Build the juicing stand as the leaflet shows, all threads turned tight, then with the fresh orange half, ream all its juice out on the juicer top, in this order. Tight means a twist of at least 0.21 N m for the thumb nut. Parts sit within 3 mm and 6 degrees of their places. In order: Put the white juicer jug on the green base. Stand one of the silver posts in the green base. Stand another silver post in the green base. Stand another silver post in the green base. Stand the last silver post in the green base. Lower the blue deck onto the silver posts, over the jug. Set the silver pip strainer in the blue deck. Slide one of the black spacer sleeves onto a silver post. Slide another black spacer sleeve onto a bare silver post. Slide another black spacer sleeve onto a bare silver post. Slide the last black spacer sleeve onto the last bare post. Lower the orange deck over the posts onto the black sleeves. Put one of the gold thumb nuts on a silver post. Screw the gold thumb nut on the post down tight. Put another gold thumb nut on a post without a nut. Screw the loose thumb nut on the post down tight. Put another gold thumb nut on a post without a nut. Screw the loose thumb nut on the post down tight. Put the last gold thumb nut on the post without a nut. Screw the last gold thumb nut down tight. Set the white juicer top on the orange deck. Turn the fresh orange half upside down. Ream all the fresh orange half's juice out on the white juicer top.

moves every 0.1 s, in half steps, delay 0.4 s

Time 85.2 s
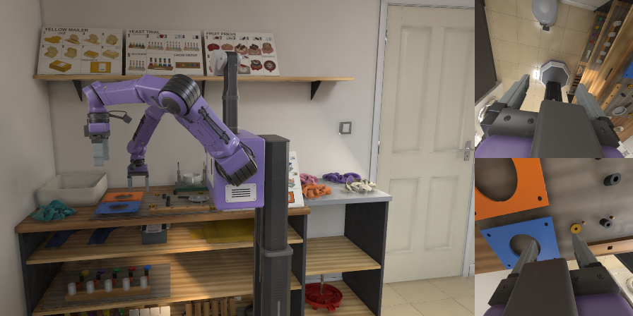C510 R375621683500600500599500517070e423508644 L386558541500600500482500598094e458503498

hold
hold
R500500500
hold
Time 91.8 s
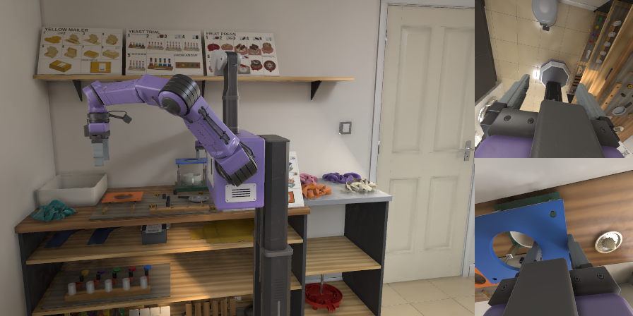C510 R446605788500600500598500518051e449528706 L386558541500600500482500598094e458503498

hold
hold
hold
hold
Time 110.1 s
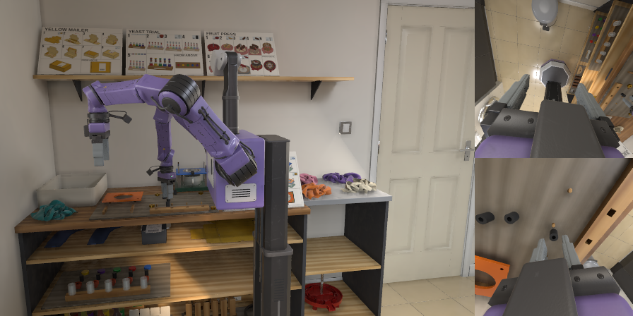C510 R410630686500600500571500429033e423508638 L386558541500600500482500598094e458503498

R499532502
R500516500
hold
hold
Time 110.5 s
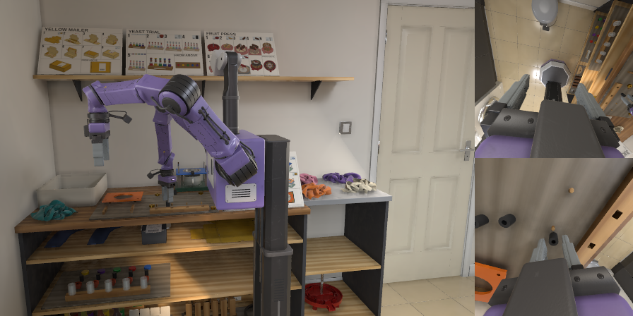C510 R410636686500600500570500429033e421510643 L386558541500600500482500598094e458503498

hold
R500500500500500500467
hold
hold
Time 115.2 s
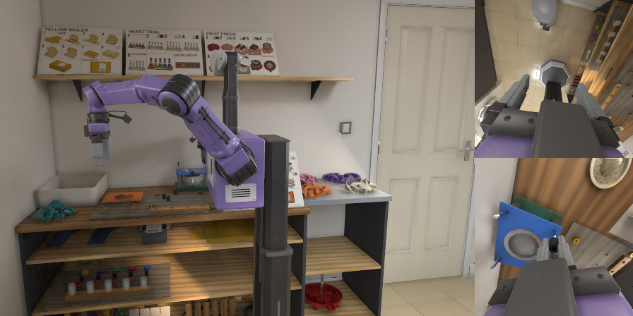C510 R451603774500600500570500429019e444517696 L386558541500600500482500598094e458503498

hold
hold
R500512500
R500526500
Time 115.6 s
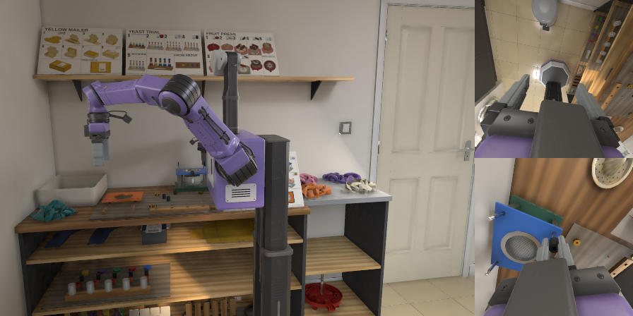C510 R451606773500600500570500429019e443518697 L386558541500600500482500598094e458503498

R500538500
R500540500
R500536500
R501526498
R501516498
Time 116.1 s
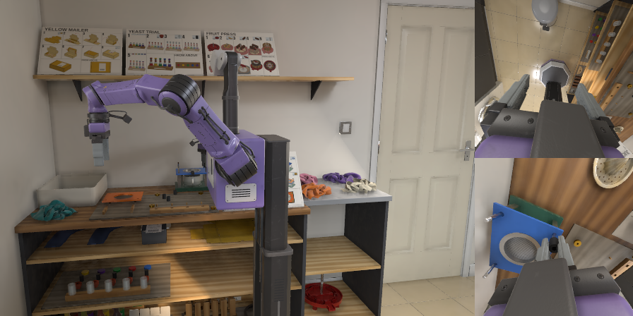C510 R451608773500600500570500429019e443519697 L386558541500600500482500598094e458503498

hold
R500500500
hold
hold
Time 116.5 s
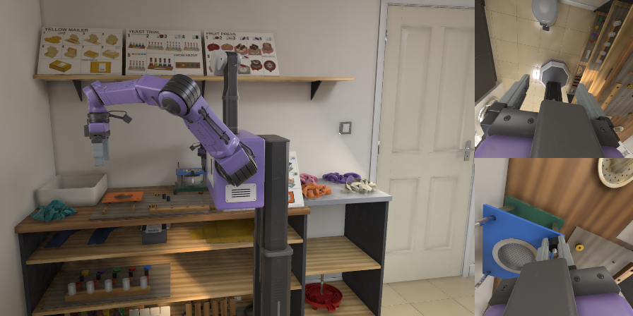C510 R451614773500600500570500429019e443521699 L386558541500600500482500598094e458503498

R500500500500500500514
hold
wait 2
R500486500
R500466500e494488489
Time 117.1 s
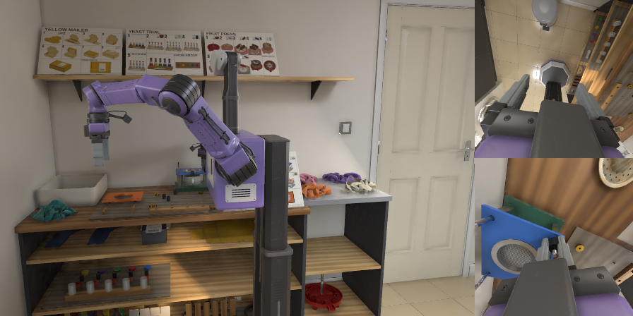C510 R451615773500600500570500429026e443522699 L386558541500600500482500598094e458503498

R496438494e492476477
R491414485
R476420464
R455450436
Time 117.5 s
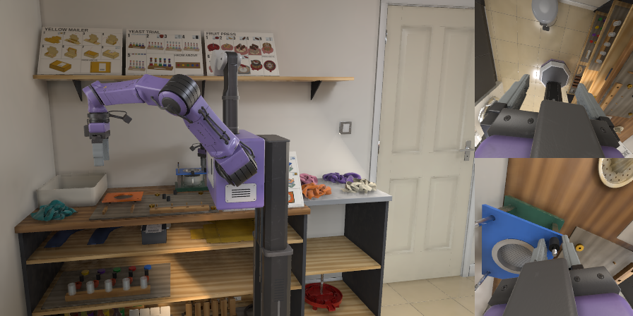C510 R451614774500600500570500429033e443521699 L386558541500600500482500598094e458503498

R439492412
R432524402
R430542402
R432550404
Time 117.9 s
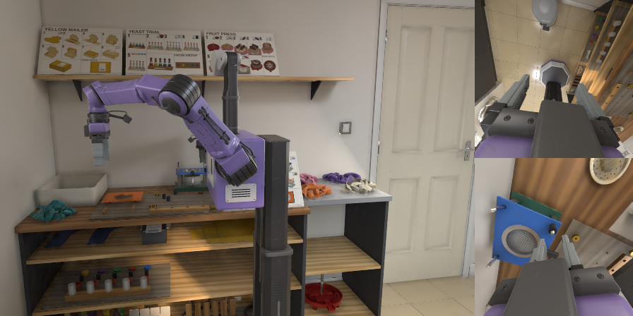C510 R448601770499600500570501429033e442515693 L386558541500600500482500598094e458503498

R433554405
R435554406e460502440
R435554406e461504443
R435554406
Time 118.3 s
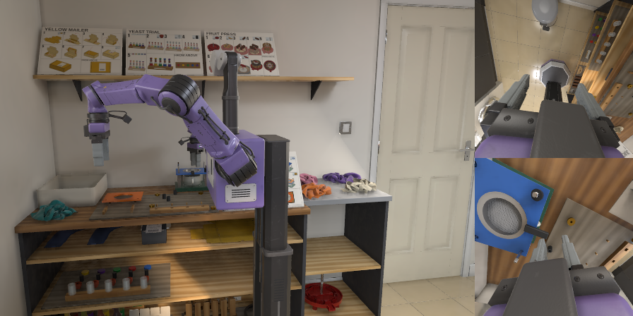C510 R436604753500600500570501429033e435510681 L386558541500600500482500598094e458503498

R435556406500500500500
R435556406
R436556408
R439552412
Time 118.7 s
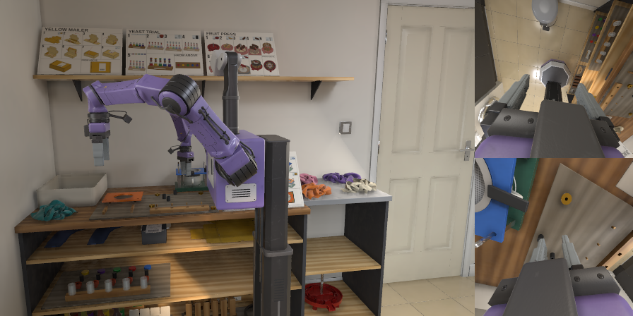C510 R424614737500600500570500429033e428509670 L386558541500600500482500598094e458503498

R447546424
R459534442
R474522463
R486510481
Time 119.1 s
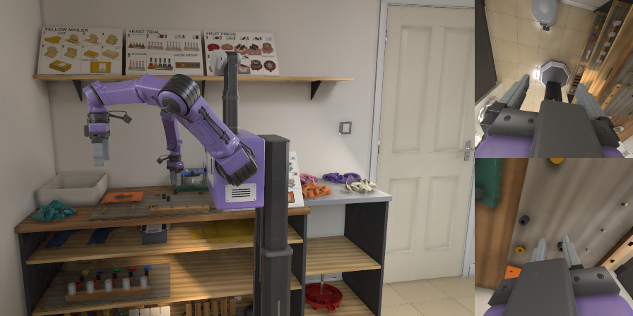C510 R413624720500600500570500429033e422511661 L386558541500600500482500598094e458503498

hold
hold
hold
hold
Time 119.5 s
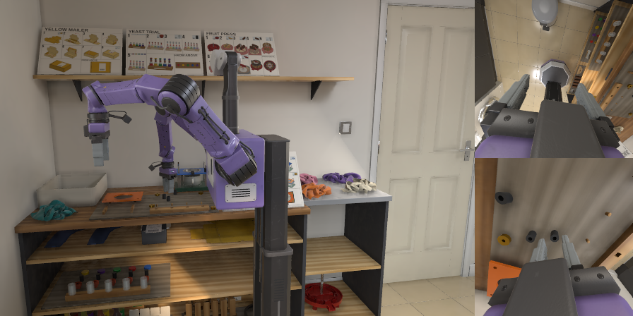C510 R406630710500600500570500429033e419513655 L386558541500600500482500598094e458503498

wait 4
R502522501
R502542501e484526517
R502556501
R500550500
R500534500
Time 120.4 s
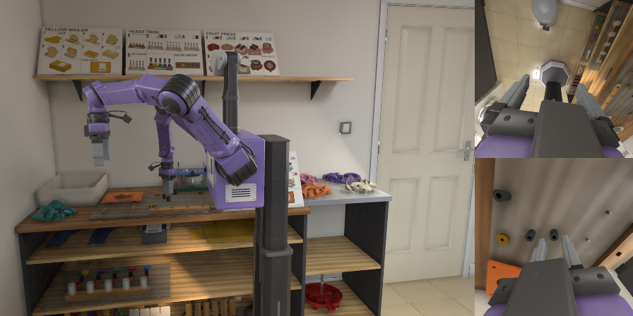C510 R406630710500600500570500429033e419513655 L386558541500600500482500598094e458503498

R500514500500500500500
R501502498
hold
hold
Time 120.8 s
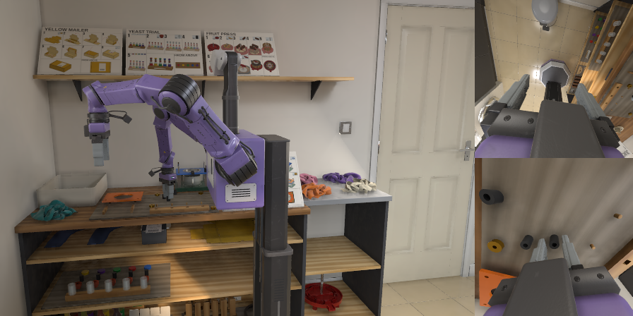C510 R406638710500600500570500429033e416518659 L386558541500600500482500598094e458503498

R500500500500500500467
hold
hold
hold
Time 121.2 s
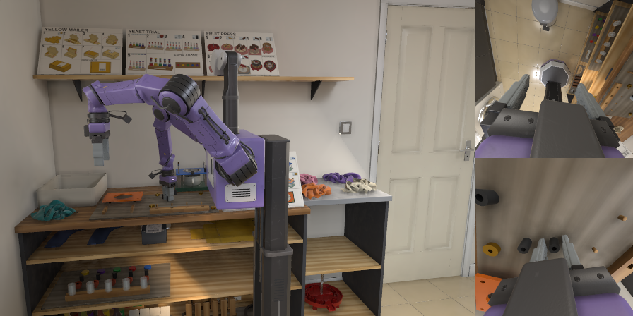C510 R406640710500600500570500429033e416519660 L386558541500600500482500598094e458503498

R500496500
R499476502
R501450507
R503426529
R508414558
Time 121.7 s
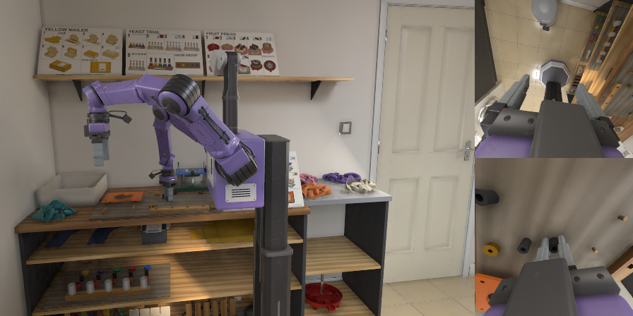C510 R406640710500600500570500429019e416519660 L386558541500600500482500598094e458503498

R511412583
R511414598
R511418604e516496539
R512418607e516500546
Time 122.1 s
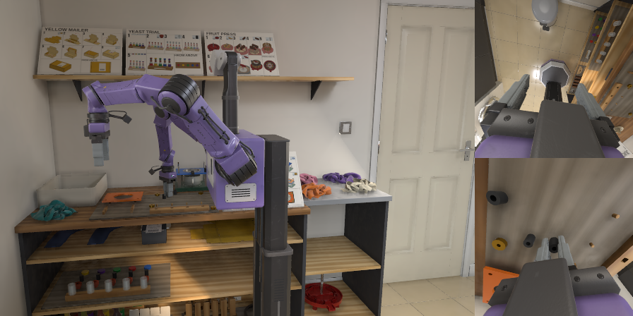C510 R406635711500600500570500429019e418515658 L386558541500600500482500598094e458503498

R512418607
R512420607
R514424608
R513428609
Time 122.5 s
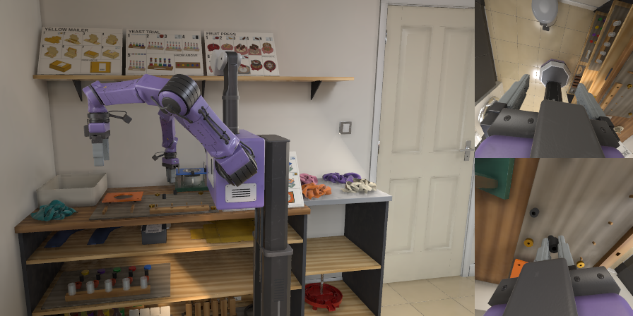C510 R408618727500600500570500429019e422512662 L386558541500600500482500598094e458503498

R512436611
R512450607
R508482579
R504512547
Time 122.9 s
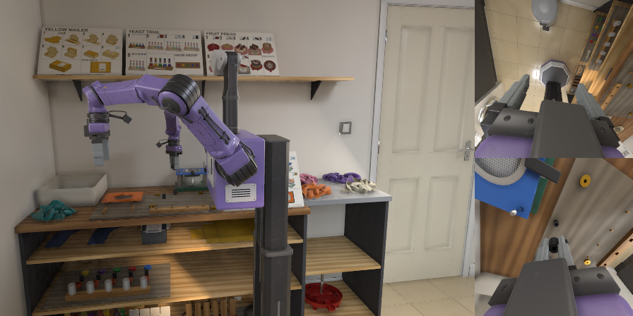C510 R409605744500600499570500429019e426512673 L386558541500600500482500598094e458503498

R500522520
hold
hold
R501500498
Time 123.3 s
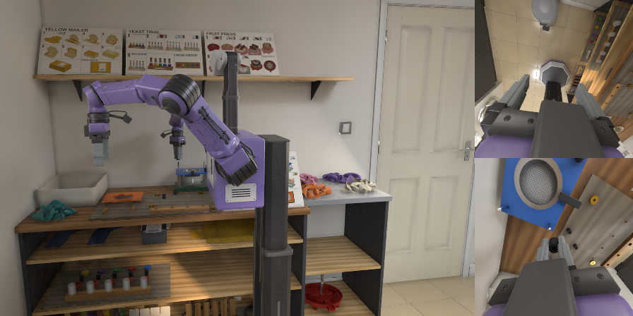C510 R412594765500600499570499429019e432517687 L386558541500600500482500598094e458503498

hold
hold
hold
hold
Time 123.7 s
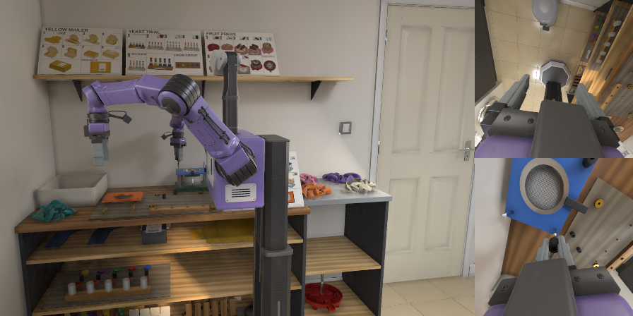C510 R412597767500600500570500429019e432519689 L386558541500600500482500598094e458503498

R498502499
hold
hold
hold
hold
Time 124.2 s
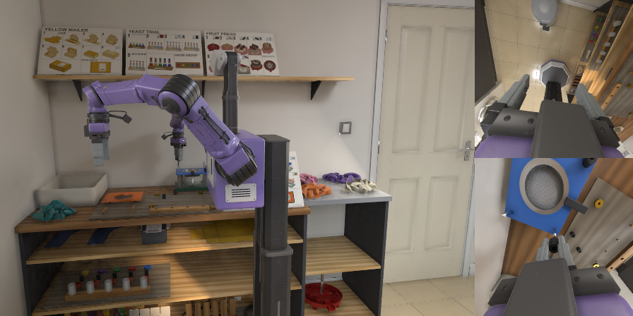C510 R412597767500600500570500429019e432519689 L386558541500600500482500598094e458503498

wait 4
R500512496
R499524493e488510497
R499532493
R500532496
R499528497
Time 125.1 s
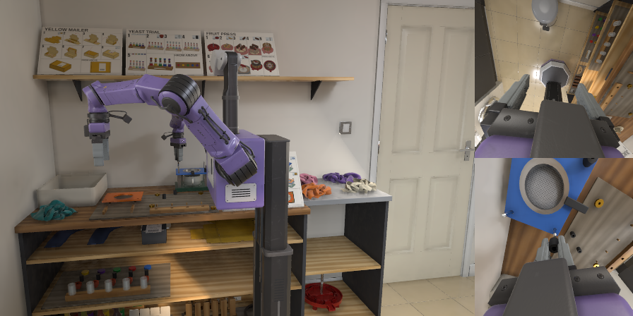C510 R412597767500600500570500429019e432520689 L386558541500600500482500598094e458503498

R500526500
R500516500
hold
hold
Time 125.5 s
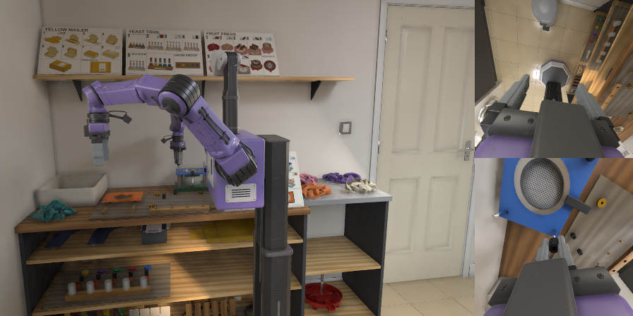C510 R411603766500600500570500429019e430521689 L386558541500600500482500598094e458503498

hold
hold
hold
R500512500
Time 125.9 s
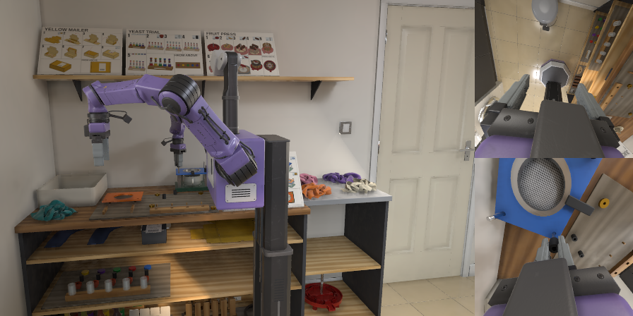C510 R411606766500600500570500429019e430523689 L386558541500600500482500598094e458503498

R500526500
R502538501
R503546499
R501550503
R498532504
R500514500
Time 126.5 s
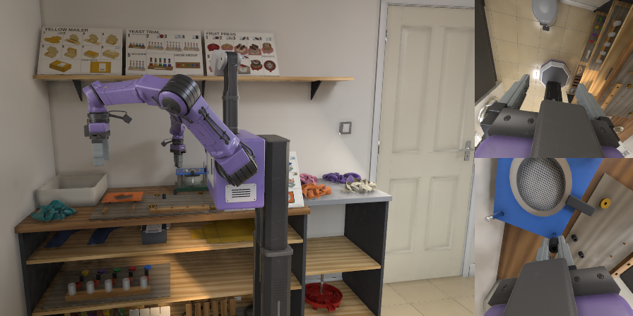C510 R411607766500600500570500429019e430523690 L386558541500600500482500598094e458503498

hold
hold
R500500500
hold
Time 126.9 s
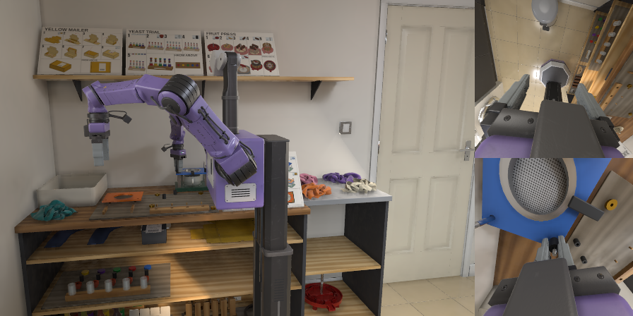C510 R411615767500600499570499429019e429526691 L386558542500600500482500598094e458503498

hold
hold
R501498498500500500514
hold
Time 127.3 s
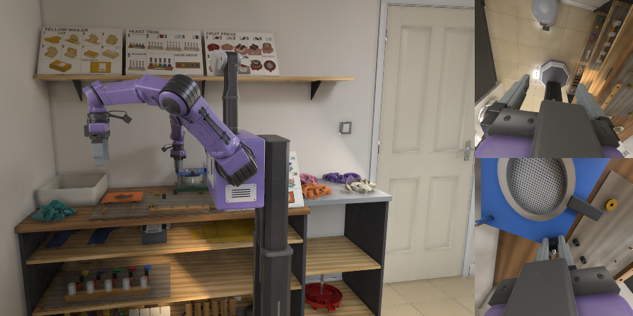C510 R411615766500600500570500429019e429526691 L386558541500600500482500598094e458503498

hold
hold
R500488500
R500466500
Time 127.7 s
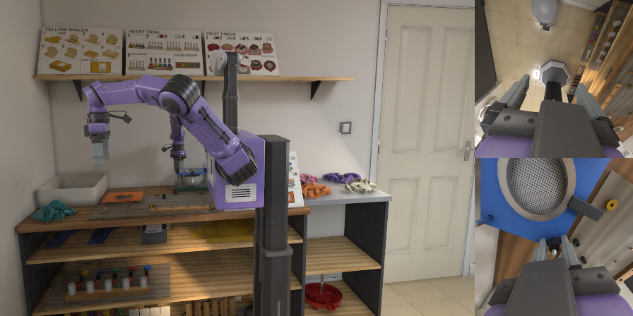C510 R411615766500600500570500429033e429527691 L386558541500600500482500598094e458503498

R500438496
R496414488501500498500
R490422466503500497500
R482454434508500492500e468460422
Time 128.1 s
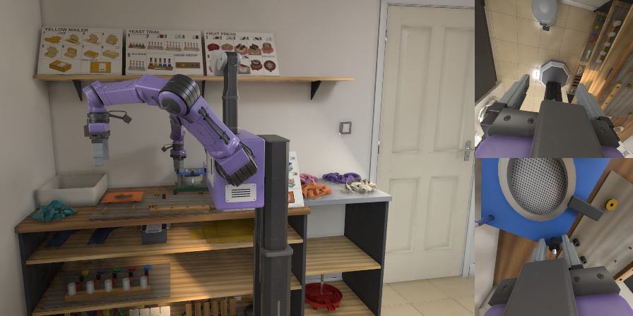C510 R411614766500600500570500429033e429526691 L386558541500600500482500598094e458503498

R474500411511500489500
R471536403512500486500
R472558406513500484500
R477570410513500484500
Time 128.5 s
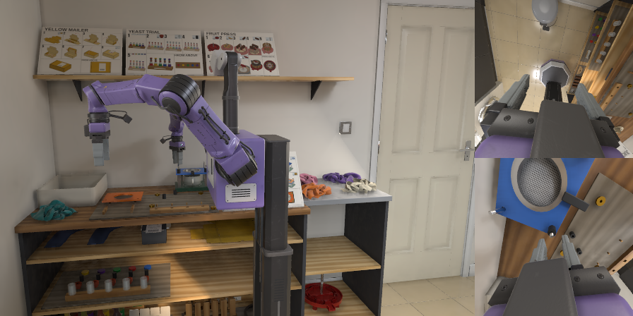C510 R410601763501600501570500429033e430520687 L386558541500600500482500598094e458503498

R477574415515500485500
R479574415515500485500
R478574417515500485500
R477572419513500484500
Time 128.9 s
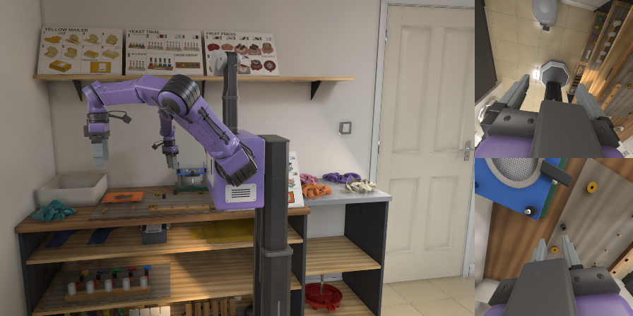C510 R405607746509599509570500429033e421517670 L386558541500600500482500598094e458503498

R480564429512500488500e470552427
R484550446508500490500
R491534464507500494500
hold
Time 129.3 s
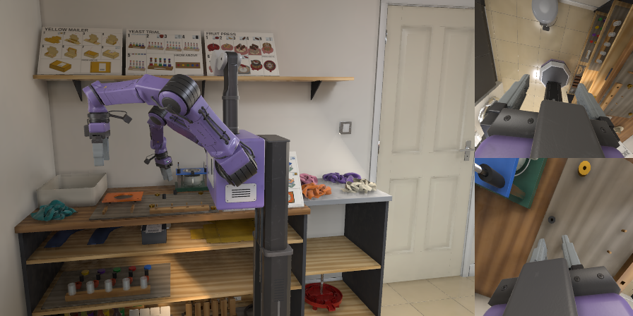C510 R401620731519596519570500429033e413523654 L386558541500600500482500598094e458503498

hold
hold
hold
hold
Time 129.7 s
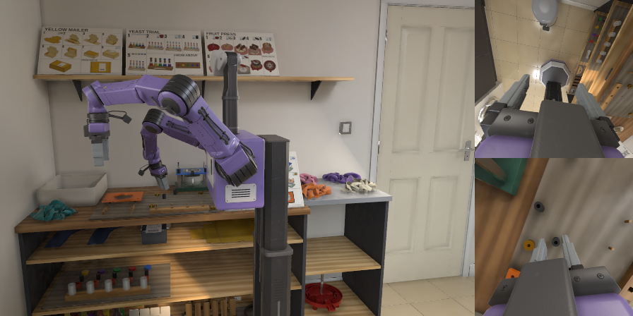C510 R399629722524594524570500429033e408531643 L386558541500600500482500598094e458503498

hold
R500500500
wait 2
R500514500
R498528499
R498540499
R498542499
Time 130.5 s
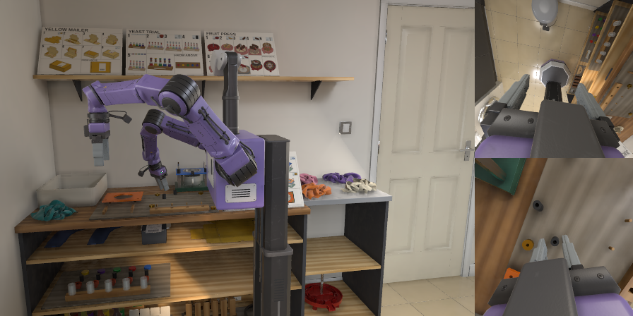C510 R399629722524594524570500429033e408531642 L386558541500600500482500598094e458503498

R500538500
R500530500
R500518500
R500510500
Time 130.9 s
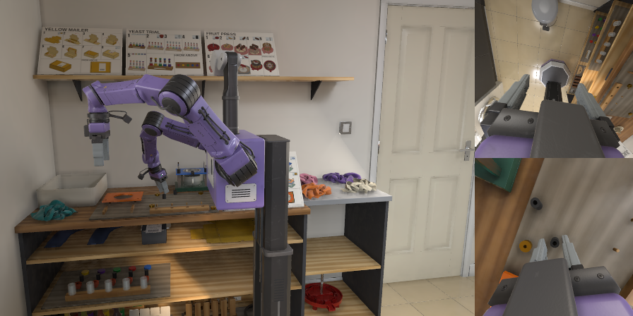C510 R399634722525594524570500429033e407534643 L386558541500600500482500598094e458503498

hold
hold
hold
R500498500500500500467
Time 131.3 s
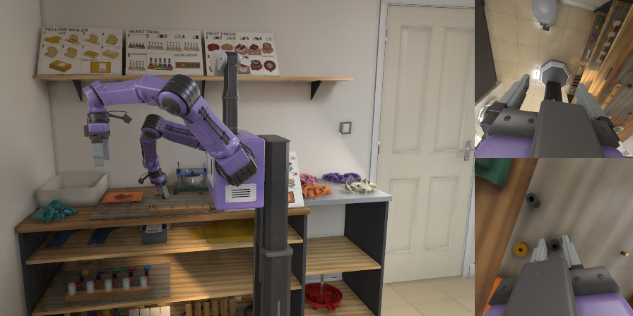C510 R399639722525594524570500429033e406537645 L386558541500600500482500598094e458503498

hold
hold
hold
R500496500
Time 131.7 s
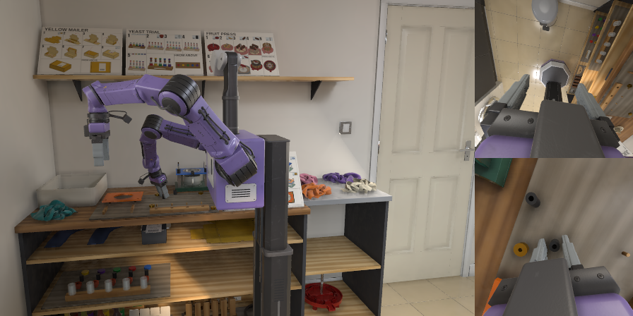C510 R398639722525594524570500429033e406537645 L386558541500600500482500598094e458503498

R500476500
R502450505500498500500
R503424525500490500500
R506410548498484499500
R508406568498476499500e518456529
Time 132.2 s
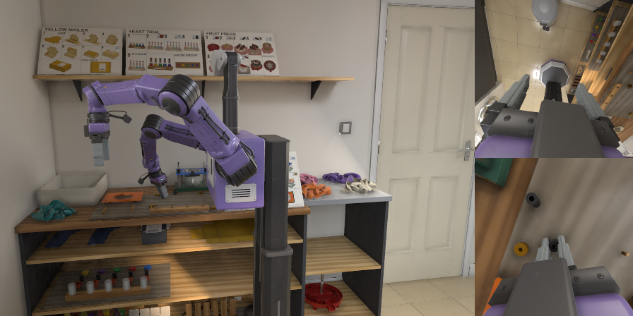C510 R398639722525594524570500429018e406537645 L386558541500600500482500598094e458503498

R511408583500472500500
R511412589500470500500
R510414591500470500500
R510418595501470498500
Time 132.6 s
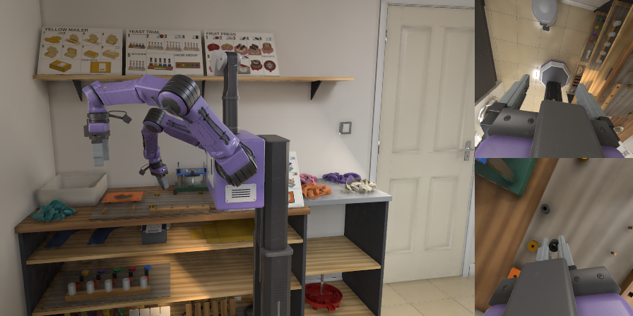C510 R399626727523594525575500434018e408530645 L386558541500600500482500598094e458503498

R510422600503468499500
R513432605502466501500
R512440611502464501500
R512452616500462500500
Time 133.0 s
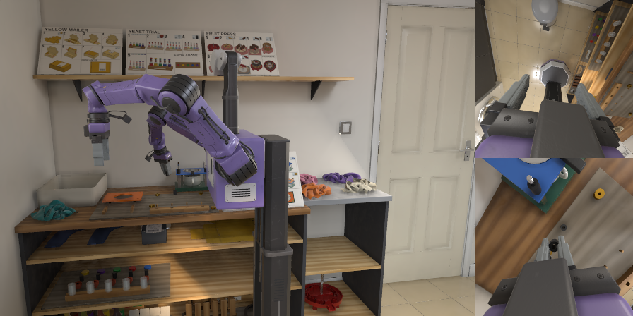C510 R400610743518594528586499448018e413523653 L386558541500600500482500598094e458503498

R512460618502460501500
R512470622502458501500e545520599
R512478622502456501500e550534603
R512486622502458501500e555550607
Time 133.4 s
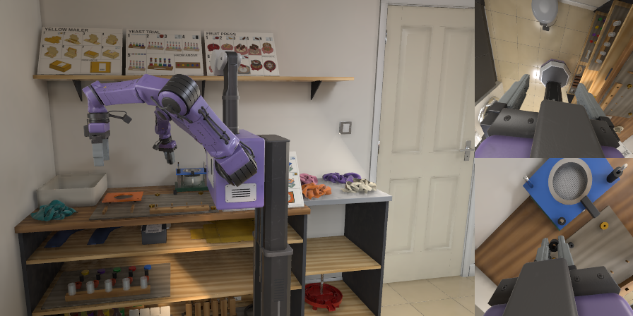C510 R402598762512594532595499467018e418518666 L386558541500600500482500598094e458503498

R509494614501460503500
R508512584502472501500
R505526550
R500524520
